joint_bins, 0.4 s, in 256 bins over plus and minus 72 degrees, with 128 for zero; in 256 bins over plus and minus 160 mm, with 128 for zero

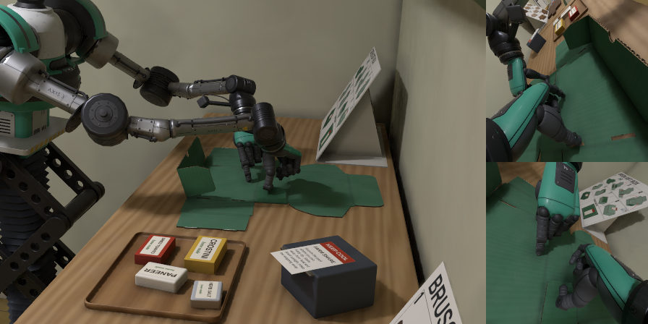R joints 65 5 -34 41 66 -72 -61, 639 -33 11, 2 6 -100, 28 96 6, 30, tips 16 16 107, 16 78 108, 6 44 74, -10 40 66, -21 39 60. L joints 52 26 -46 83 68 -69 -40, 554 48 14, 10 2 -99, -27 96 -1, 60, tips 13 4 124, 14 -99 125, 6 -44 73, -10 -41 65, -21 -39 59. Torso joints 269. Base. Camera 770 -1414 533, -14 94 -32, 99 16 2

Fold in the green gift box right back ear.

129 134 130 137 129 120 132 81 128 128 128 128 128 128 128 128 128 128 128 128 128 128 128 128 128 128 128 128 128 128 156 128 128 128 128 128 128 128 128 128 128 128 128 128 128 128 128 128 128 128
